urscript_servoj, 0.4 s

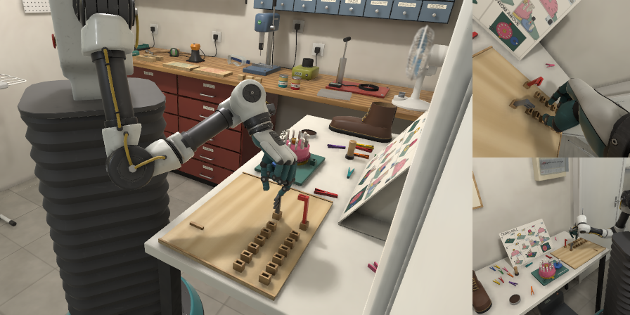R joints -4 21 121 -17 -104 49, 334 -405 122, -18 -13 -98, 57 -82 0, 12, tips 15 27 124, 15 66 125, 7 43 75, -10 40 66, -21 39 60. Torso joints 459. Base. Camera -35 -981 535, 37 81 -45, 92 -39 5
servoj([-0.0780, 0.3639, 2.1132, -0.3009, -1.8211, 0.8482])
rq_move(222)
set_thumb([0.015, 0.027, 0.124])
set_index([0.015, 0.066, 0.125])
set_middle([0.007, 0.043, 0.075])
set_ring([-0.010, 0.040, 0.066])
set_little([-0.021, 0.039, 0.060])
set_torso([0.459])
set_base([0.000, 0.000, 0.0000])

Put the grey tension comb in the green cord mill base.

servoj([-0.0956, 0.3868, 2.1261, -0.2787, -1.8202, 0.8691])
set_index([0.015, 0.067, 0.125])
set_base([0.028, 0.023, 0.0235])
